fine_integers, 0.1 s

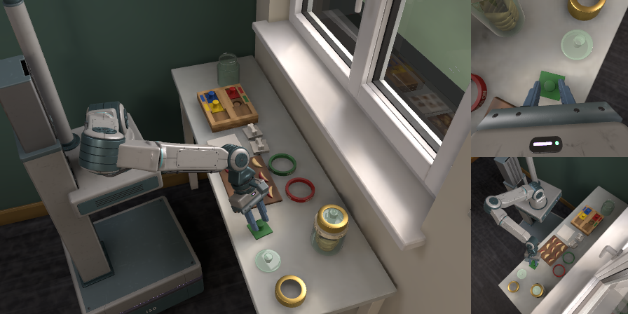R 351 -472 33, 15 -44 -88, -94 -34 1, 36. Base. Camera -58 -1118 1079, 32 63 -71, 89 -46 -1
35146,-47150,3325,22948,-16114,5618,3568,0,0,0

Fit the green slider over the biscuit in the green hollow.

35241,-47376,2995,22942,-16116,5637,3568,2,0,2
